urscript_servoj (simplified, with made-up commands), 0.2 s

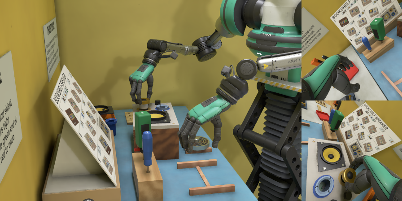R joints -12 51 9 121 53 -66 1, 413 -322 175, 0 0 -100, 95 31 0, 44, tips 15 17 124, 24 76 125, 6 76 125, -10 44 56, -22 42 51. L joints 85 56 -98 99 69 -43 26, 542 186 204, 0 0 -100, -90 44 0, 56, tips 15 -11 124, 21 -82 125, 4 -82 125, -13 -83 122, -28 -84 109. Torso joints 372. Base. Camera 1107 858 593, -50 -81 -30, -85 53 -2
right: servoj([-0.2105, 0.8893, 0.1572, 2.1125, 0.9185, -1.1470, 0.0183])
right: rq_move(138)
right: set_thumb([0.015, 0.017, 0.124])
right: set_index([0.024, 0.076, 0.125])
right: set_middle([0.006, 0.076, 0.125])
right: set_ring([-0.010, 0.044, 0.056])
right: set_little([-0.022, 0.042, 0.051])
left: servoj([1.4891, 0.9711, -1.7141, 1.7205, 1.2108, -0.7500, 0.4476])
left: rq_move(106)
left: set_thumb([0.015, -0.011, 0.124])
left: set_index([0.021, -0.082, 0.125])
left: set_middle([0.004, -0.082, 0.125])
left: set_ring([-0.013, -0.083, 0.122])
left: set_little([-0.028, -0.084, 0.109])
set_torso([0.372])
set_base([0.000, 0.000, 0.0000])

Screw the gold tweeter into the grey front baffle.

right: servoj([-0.2193, 0.8842, 0.1603, 2.1138, 0.9111, -1.1390, 0.0187])
right: rq_move(176)
right: set_thumb([0.016, 0.036, 0.121])
right: set_index([0.023, 0.066, 0.123])
right: set_middle([0.006, 0.069, 0.123])
right: set_little([-0.022, 0.041, 0.052])
left: servoj([1.4891, 0.9717, -1.7142, 1.7214, 1.2104, -0.7500, 0.4480])
left: set_middle([0.004, -0.083, 0.125])
left: set_ring([-0.013, -0.082, 0.122])
